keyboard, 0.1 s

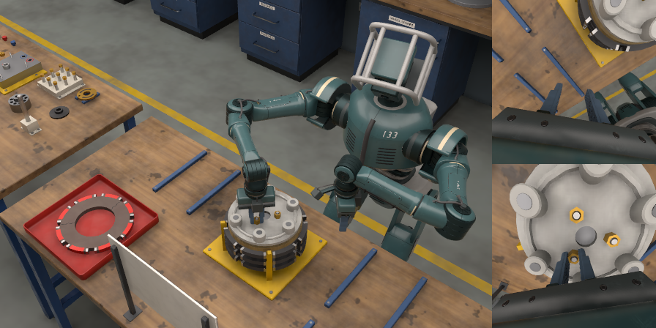R -7 1311 1170, 0 100 0, 100 0 9, 18. L 243 1249 1102, 0 100 -1, 3 1 100, 44. Base. Camera 1490, -2 68 74, 100 3 0

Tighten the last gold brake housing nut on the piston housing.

R> a1 e12 x18
